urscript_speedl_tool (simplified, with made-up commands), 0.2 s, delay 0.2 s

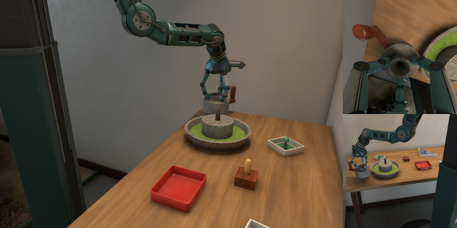R 176 293 948, -1 100 0, -54 -1 -84, 48, tips 0 -32 152, 29 17 152, -27 15 152. Base. Camera 399, -1 37 93, 100 1 0

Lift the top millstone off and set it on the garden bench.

speedl(in_tool([0.001, -0.002, 0.058, 0.00, 0.00, 0.02]), a=5)
rq_move(198)
set_thumb([0.000, -0.019, 0.014])
set_index([0.026, 0.010, 0.025])
set_middle([-0.020, 0.012, 0.023])
set_base([0.000, 0.000, 0.00])
